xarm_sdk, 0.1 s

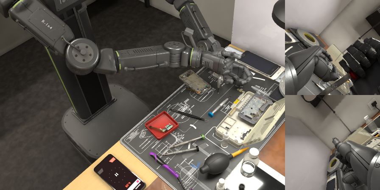R 609 218 151, 40 91 -5, 92 -40 2, 0, tips 46 84 65, 19 39 47, 4 38 45, -11 35 39, -24 37 53. L 647 171 79, 57 -82 0, -82 -57 0, 12, tips 14 -22 91, 14 -57 92, 5 -36 62, -9 -34 55, -18 -33 50. Base. Camera 937 -415 763, -53 39 -75, 69 72 -11
right.set_servo_cartesian([609.5, 218.1, 151.3, 155.0, -87.1, 91.3])
right.set_gripper_position(0)
right.move_thumb(45.6, 84.2, 65.2)
right.move_index(19.3, 39.1, 47.3)
right.move_middle(4.0, 37.6, 44.8)
right.move_ring(-10.9, 35.3, 39.2)
right.move_little(-23.9, 36.5, 53.1)
left.set_servo_cartesian([647.2, 171.5, 78.6, 91.2, -89.9, 33.7])
left.set_gripper_position(128)
left.move_thumb(14.5, -21.8, 90.7)
left.move_index(14.2, -56.6, 91.8)
left.move_middle(5.1, -36.4, 62.1)
left.move_ring(-8.6, -33.9, 55.4)
left.move_little(-18.1, -33.0, 50.2)
base.move(0.0, 0.0, 0.0)

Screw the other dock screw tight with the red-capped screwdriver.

right.set_servo_cartesian([611.3, 218.5, 154.1, 155.6, -87.1, 90.8])
right.move_thumb(45.7, 84.3, 65.2)
right.move_index(19.9, 41.1, 47.2)
right.move_middle(4.0, 39.7, 44.4)
right.move_ring(-11.0, 36.6, 38.6)
right.move_little(-24.1, 37.5, 52.8)
left.set_servo_cartesian([647.2, 171.4, 78.6, 116.9, -89.9, 8.1])
left.set_gripper_position(124)
left.move_thumb(14.3, -22.3, 90.9)
left.move_index(14.1, -56.5, 91.8)
left.move_middle(5.1, -36.6, 62.1)
left.move_ring(-8.6, -33.9, 55.0)
left.move_little(-17.9, -33.1, 49.6)
base.move(0.1, 0.0, 0.0)
